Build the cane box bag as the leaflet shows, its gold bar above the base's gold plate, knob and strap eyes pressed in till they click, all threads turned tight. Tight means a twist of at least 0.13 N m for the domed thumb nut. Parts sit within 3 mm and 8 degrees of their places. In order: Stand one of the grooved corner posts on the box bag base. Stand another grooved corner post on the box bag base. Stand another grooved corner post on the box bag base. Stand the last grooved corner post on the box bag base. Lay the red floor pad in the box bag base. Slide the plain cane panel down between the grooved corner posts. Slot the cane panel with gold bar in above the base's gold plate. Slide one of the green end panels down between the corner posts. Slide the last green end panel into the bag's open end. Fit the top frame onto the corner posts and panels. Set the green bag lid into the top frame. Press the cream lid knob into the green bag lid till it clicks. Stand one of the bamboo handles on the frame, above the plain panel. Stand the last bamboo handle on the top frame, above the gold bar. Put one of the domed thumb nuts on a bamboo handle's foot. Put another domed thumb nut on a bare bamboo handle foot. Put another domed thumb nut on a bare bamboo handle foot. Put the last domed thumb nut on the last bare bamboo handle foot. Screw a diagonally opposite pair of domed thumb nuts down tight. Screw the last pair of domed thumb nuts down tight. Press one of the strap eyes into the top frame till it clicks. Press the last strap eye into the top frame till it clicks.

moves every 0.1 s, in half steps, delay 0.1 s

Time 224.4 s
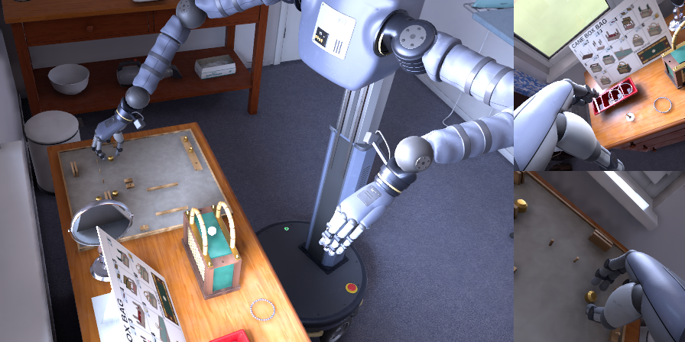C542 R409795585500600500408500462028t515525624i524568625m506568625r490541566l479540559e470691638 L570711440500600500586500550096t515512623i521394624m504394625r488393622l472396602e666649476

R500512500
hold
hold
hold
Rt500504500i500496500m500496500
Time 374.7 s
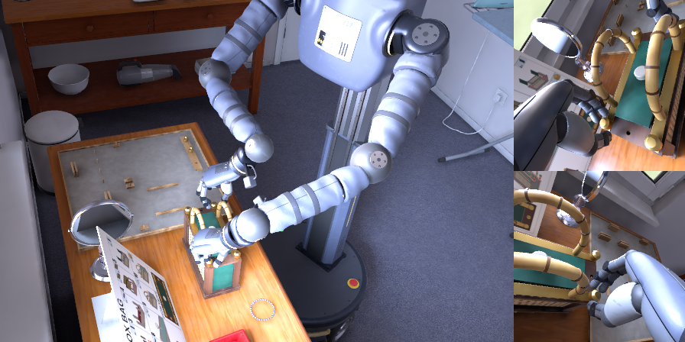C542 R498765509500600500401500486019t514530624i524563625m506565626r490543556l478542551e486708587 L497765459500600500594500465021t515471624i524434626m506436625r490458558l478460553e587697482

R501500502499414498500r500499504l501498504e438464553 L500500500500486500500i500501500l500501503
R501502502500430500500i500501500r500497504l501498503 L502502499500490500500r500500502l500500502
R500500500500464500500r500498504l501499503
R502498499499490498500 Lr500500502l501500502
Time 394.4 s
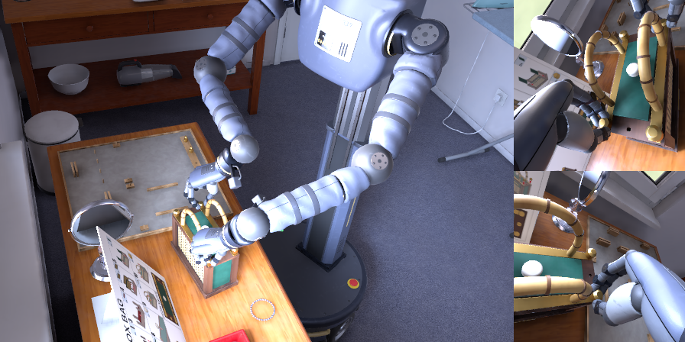C542 R489766508500600500400500502007t508536623i523555624m507560625r490543556l478542551e488708584 L497765459500600500594500466007t515465624i524441626m506443625r490457556l478458551e587697482

Rt514521492
Rt512518494i499495498m500488495
Rt505507498i499498499m500496498
Rt500499500i500501500m500501500
Rt500498500i500502500m500502500
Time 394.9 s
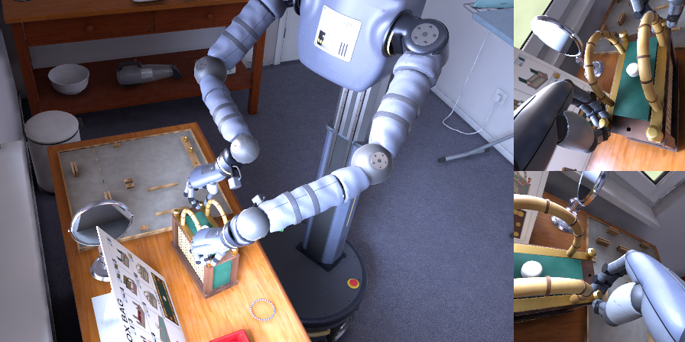C542 R488766508500600500400500502008t508535623i524555624m506561625r490543556l478542551e488708584 L497765459500600500594500466007t515465624i524441626m506443625r490457556l478458551e587697482

R499498503500496500500t500497500i500503500m500503500
R499498503500468500500t501497500i500503500m500503500
R501498502500436500500
R501498502499420498500i500501500e446472551
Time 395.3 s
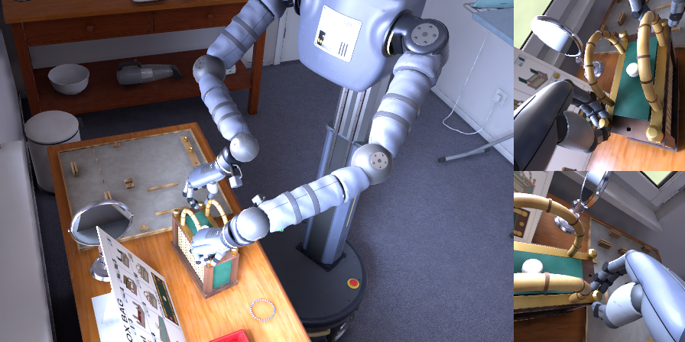C542 R488766509500600500401500486015t508531623i524559624m506564625r490543556l478542551e484706589 L497765459500600500594500466007t515465624i524441626m506443625r490457556l478458551e587697482

R501500502499416498500t502499501i500503501r500498502l500499502
R500500500500416500500t503499501i500503501r500498504l500498503
R502500499500420500500t503500501i500503501r500499504l500498503e455462543
R502498499499448498500t504500501i500502501r500499503l500500503
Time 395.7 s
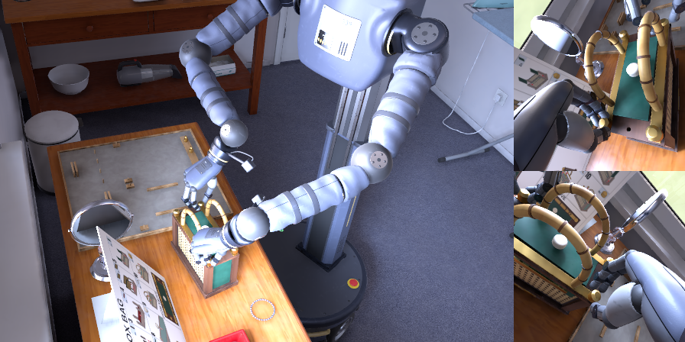C542 R488766509499600501427500431019t510530624i524562625m506565625r490541559l478541553e473699599 L497765460500600500594500466007t515465624i524441626m506443625r490457556l478458551e587697482

R503498501499480498500t503499500i500502500r500498503l500500503
Rt503499500i500502500r500498503l501500503
Rr500500502
Rr500500502
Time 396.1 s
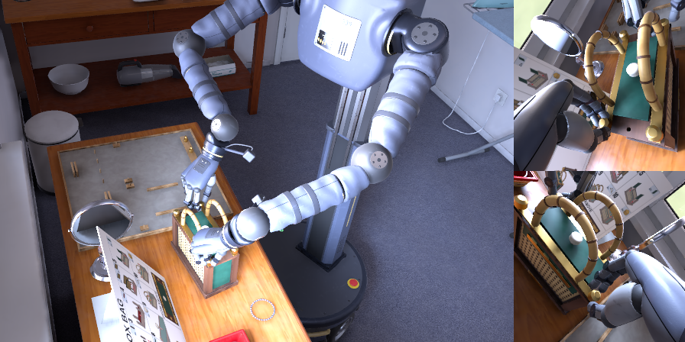C542 R488766509500600500439500421020t514529624i524563625m506565625r491539563l478540557e471697601 L497765459500600500594500466007t515465624i524441626m506443625r490457556l478458551e587697482

Rr500501501l500499501
R501500497r500501501
Ri500502501r500501501
Rl500500501
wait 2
R502500499i501503500
R503500501500502500500
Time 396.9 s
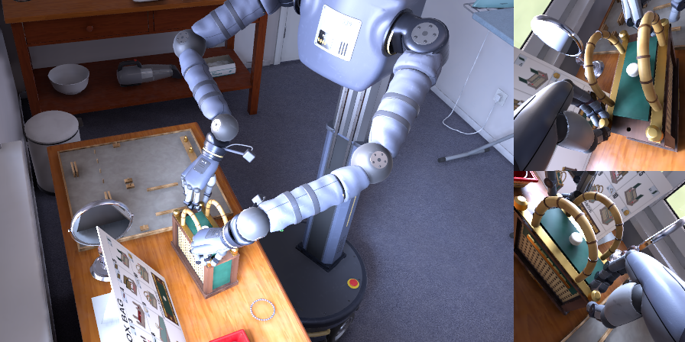C542 R488766509500600500439500421020t515529624i523563625m506565625r491540565l478539559e472697601 L497765459500600500594500466007t515465624i524441626m506444625r490457556l478458551e587697482

Ri501503500
Ri501503501
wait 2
Rt500504500i500496500m500495500r500500501l501500501
Ri500495500
Rt500504500i500495500m500494500
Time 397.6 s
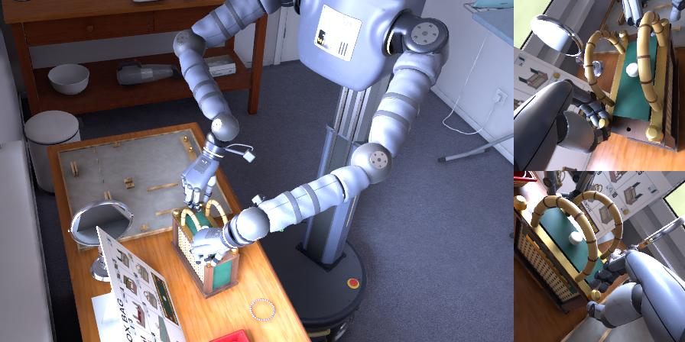C542 R488766509500600500438500421017t515531624i524563625m506562626r491540565l479539559e472698601 L497765459500600500594500466007t515465624i524441626m506444625r490457556l478458551e587697482

Rt500499500i500495500m500494500
Ri500495500m500499500
Rt501501500i500499500m500498499
Rt502513497i499496498m500494497r499500499l500500499
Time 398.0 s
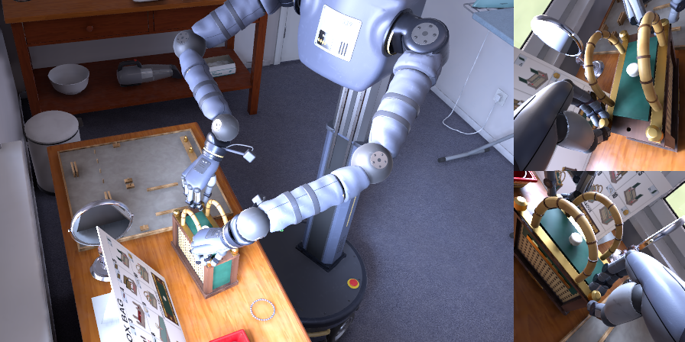C542 R488766509500600500438500421013t515530624i524558626m506559626r491540566l479539560e472698601 L497765459500600500594500466007t515465624i524441626m506444625r490457556l478458551e587697482

Rt502522493i498492496m499490495r499500497l500500497
Rt502522492i498490496m499489495r500500497
Rr500500497l501500497
Rm499489495r500500497
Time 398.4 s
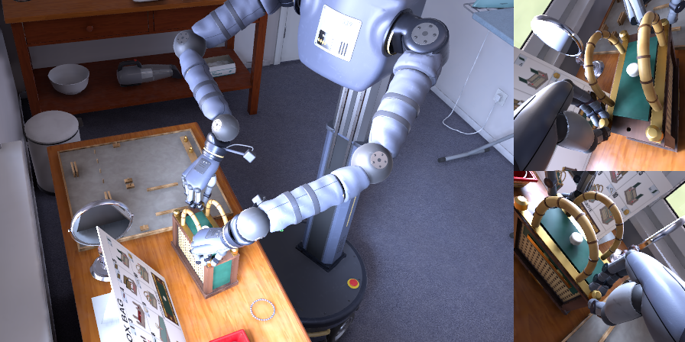C542 R489766509500600500438500421009t514534624i524557625m506558625r490540562l479540557e472698601 L497765459500600500594500466007t515465624i524441626m506443625r490457556l478458551e587697482

Rl501501498
R500500500r500500497l500500498
R500500500500514500500t503521492i498490496m500488494l500500498
R500498500500540500500t503524491i497489496m500486494r500501497l500500498
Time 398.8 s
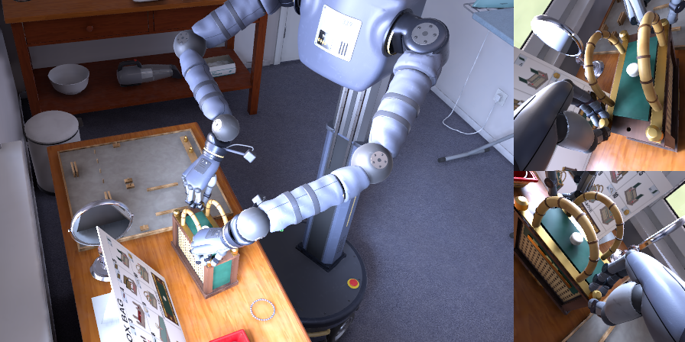C542 R489766509500600500435500424009t514534624i524557625m505558625r490540559l479540554e472698600 L497765459500600500594500466007t515465624i524441625m506444625r490457556l478458551e587697482

R500498500500558500500t504527489i497488495m500485493l500501498
R500500500501562502500t504525490i497489496l500501498e534526462
R501500502501562502500t503519493i499492497m500487494r500501499
R501498502500562500500t505519493m499487494l500501499
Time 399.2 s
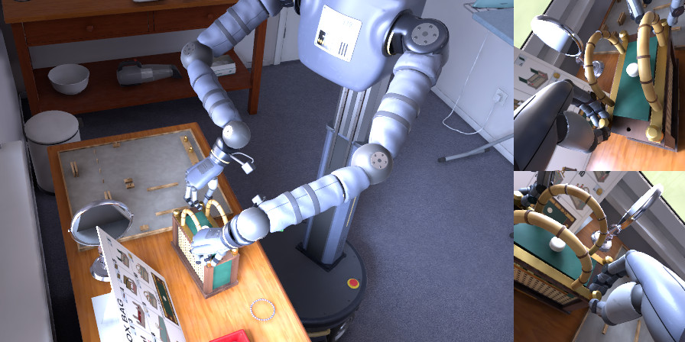C542 R489766509500600500409500459008t512534624i524555625m507559626r490541557l478541552e480704593 L497765459500600500594500466007t515465624i524441626m506443625r490457556l478458551e587697482

R501498502500562500500r500501499
R500498500501562502500t508522492i497492497m498485493r499501499e542514456
R503498501501548502500t509524490i497491496m499484491r499501499
R501498502502524499500t512527489i497491496m499482491
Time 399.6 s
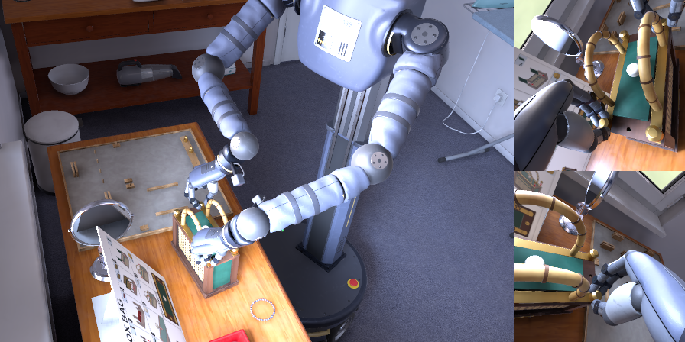C542 R489766508500600500400500501006t508535623i524554624m507559626r490542556l478542551e488708585 L497765459500600500594500466007t515465624i524441626m506443625r490457556l478458551e587697482

Rm498482490
R499498503500500500500t514527488
Rt515527488
Rt508525489i497488495m504491495
